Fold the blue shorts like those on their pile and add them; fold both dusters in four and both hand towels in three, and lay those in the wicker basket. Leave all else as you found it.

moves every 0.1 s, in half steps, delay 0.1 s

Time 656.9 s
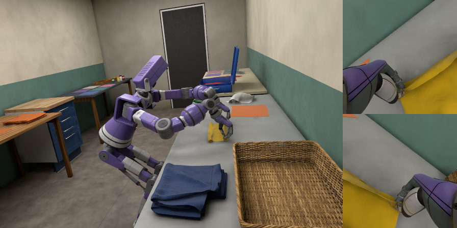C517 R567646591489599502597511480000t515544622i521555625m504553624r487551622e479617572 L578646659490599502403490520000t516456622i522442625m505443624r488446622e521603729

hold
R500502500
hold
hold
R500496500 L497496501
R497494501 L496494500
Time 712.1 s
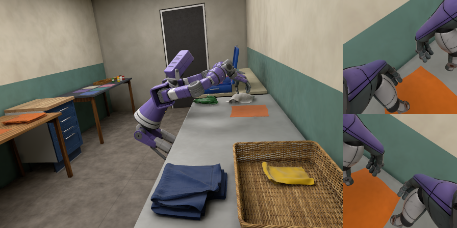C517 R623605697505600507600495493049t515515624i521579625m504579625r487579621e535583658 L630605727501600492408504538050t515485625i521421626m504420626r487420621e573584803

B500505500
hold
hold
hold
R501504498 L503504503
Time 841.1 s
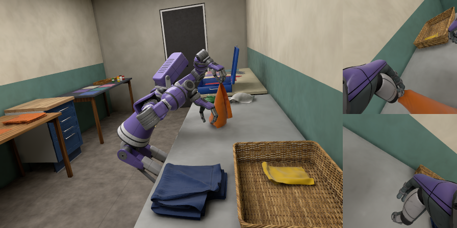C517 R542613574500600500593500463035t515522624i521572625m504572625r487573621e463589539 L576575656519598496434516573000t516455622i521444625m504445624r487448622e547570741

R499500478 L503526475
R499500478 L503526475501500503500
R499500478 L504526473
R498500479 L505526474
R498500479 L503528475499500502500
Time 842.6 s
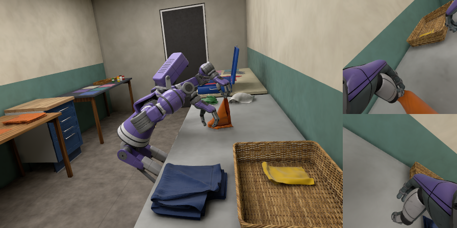C517 R541613559500600500593500463035t515522624i521572625m504572625r487573621e455593539 L578597636514599497433511573000t516455622i521444625m504445624r487448622e554577727

R499498488 L500526476
R498500490 L500528476501500503500
R498500490 L500530476
R498500490 L500530476
R498500490 L502530477499500502500
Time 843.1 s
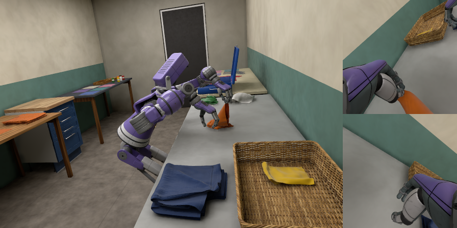C517 R541613556500600500593500463035t515522624i521572625m504572625r487573621e453594539 L578604630512599498433510573000t516455622i521444625m504445624r487448622e555580722

R499500493 L500528476
R499500493 L500528476501500503500
R497500492 L500528476
R497500492 L500528476499500502500
R499500493 L500528476499500502500
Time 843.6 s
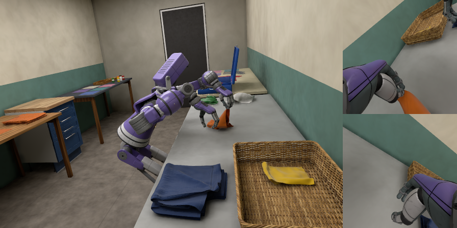C517 R540613554500600500593500463035t515522624i521572625m504572625r487573621e452595539 L578612623510599498433508573000t516455622i521444625m504445624r487448622e557584716

R499500493 L499530478501500503500
R499502493 L499530478e501506478
R498500495 L497528477499500502500
R498500495 L497526477499500502500
R498500495 L497530477
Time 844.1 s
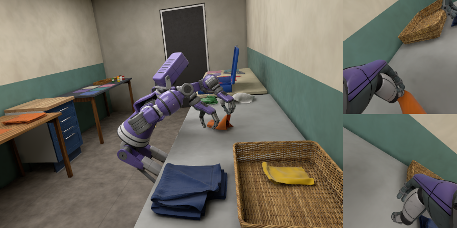C517 R540613552500600500593500463035t515522624i521572625m504572625r487573621e451594539 L578619617508600498432507573000t516455622i521444625m504445624r487448622e557587711

R501500494 L497528477501500503500
R500500496 L497528477
R500500496 L496528476
R498500495 L496530476
L493528477
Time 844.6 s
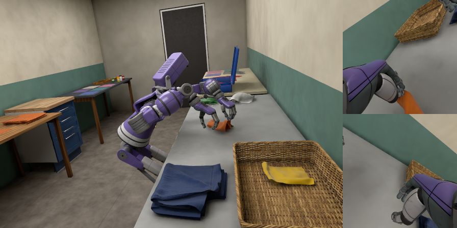C517 R540613551500600500593500464035t515522624i521572625m504572625r487573621e451595539 L577627611507600499432506573000t516455622i521444625m504445624r487448622e557591705

R500500496 L493528477
R500500496 L493528477
R498500495 L493528477
L491528476
R499500497 L491528476e497508479
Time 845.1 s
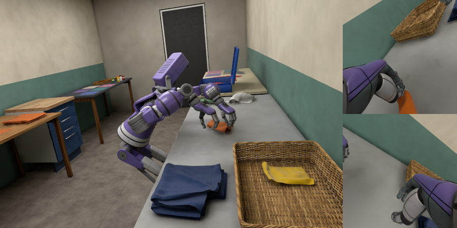C517 R539613550500600500593500463035t515522624i521572625m504572625r487573621e450595539 L575634605507600499432506573000t516455622i521444625m504445624r487448622e557595700

R499500497 L491528476
R500500496 L491526476
L488528477
R499502497 L489526480
L490524482
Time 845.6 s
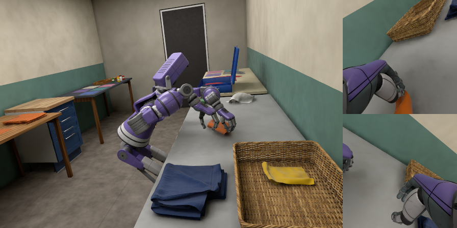C517 R539613549500600500593500463035t515522624i521572625m504572625r487573621e450595539 L573642599507600499432506573000t516455622i521444625m504445624r487448622e556598694

L493518486
L496510489
L497506492
hold
L500502500
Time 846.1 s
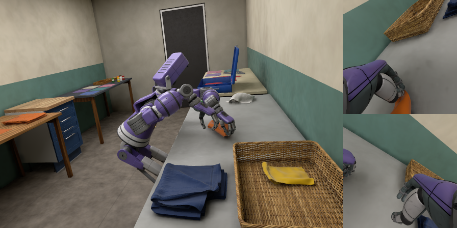C517 R539613549500600500593500463035t515522624i521572625m504572625r487573621e450595539 L572645595507600499432506573000t516455622i521444625m504445624r487448622e555600690

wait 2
L501500498
L502502496t501494498i499507498m500501500r500498500
L502502496t500504501i499500499m500497501r500494500
L503502497t500511502i500497500m500495501r500492500
L503502497t500516502i500492500m500491501r500492500
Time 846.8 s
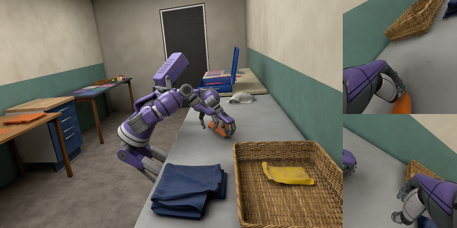C517 R539613549500600500593500463035t515522624i521572625m504572625r487573621e450595539 L572646595507600499432506573000t515455622i521444625m504445624r487446622e555601690

L504502495t500510502i500495501m500496501r500496500
L504502495t500509501i500493501m500493501r500493500
L502502496t500503500i500497500m500497500r500496500
L502502496t500507500i500493500m500493500r500492500
L503502497t500501500i500499500m500499500r500498500
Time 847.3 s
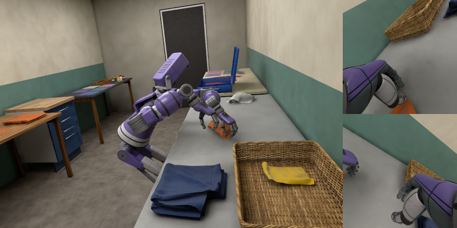C517 R539613549500600500593500463035t515522624i521572625m504572625r487573621e450595539 L573646594507600499432506573021t515471624i521436625m504435626r487435622e555601689

L503502497t500506500i500494500m500494500r500494500
L504502495t500505500i500495500m500495500r500495500
L505500494
L507496490
L513488486
